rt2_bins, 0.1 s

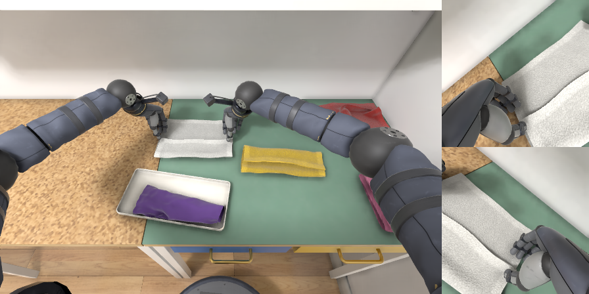R 626 26 835, -26 8 -96, 95 22 -24, 27, tips 15 26 125, 21 67 125, 4 67 125, -13 68 122, -27 70 109. L 615 264 832, -24 -12 -96, -97 5 24, 26, tips 15 -26 124, 21 -68 125, 4 -67 125, -13 -68 122, -28 -70 109. Base. Head 5 52. Camera 125 6 1401, 61 5 -79, 9 -100 0

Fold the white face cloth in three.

0 133 129 132 128 124 128 184 128 128 128 128 128 128 128 128 128 128 128 128 128 128 128 132 128 132 129 124 129 187 128 128 128 128 128 128 128 128 128 128 128 128 128 128 128 128 128 128 128 128
